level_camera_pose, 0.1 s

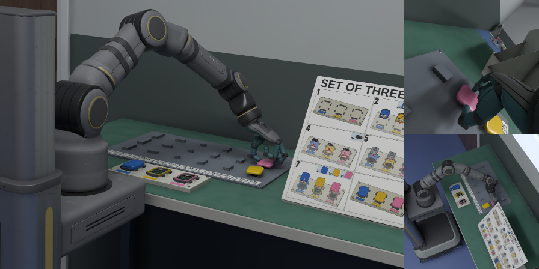R 195 495 1644, 0 100 1, 89 1 -46, 21, tips 14 16 91, 14 61 92, 5 37 56. Base. Camera 503, 1 25 97, 100 -6 0
R549624661500600501589501454021t500500500i500500500m500500500 B500500500

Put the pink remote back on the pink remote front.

R549623661499600501589501454006t500504499i501494498m500500498
